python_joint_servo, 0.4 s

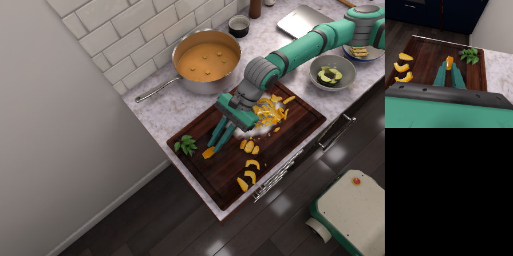R joints 16 69 -84 106 -104 57 -6, 511 496 44, -3 70 -71, 100 5 0, 16. Camera 263 646 784, 42 -16 -89, -62 -77 -15
arm.servo_j([0.279, 1.204, -1.468, 1.853, -1.823, 0.990, -0.110])
arm.gripper.move(0.016)

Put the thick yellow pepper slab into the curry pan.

arm.servo_j([0.277, 1.204, -1.469, 1.854, -1.826, 0.990, -0.106])
arm.gripper.move(0.013)
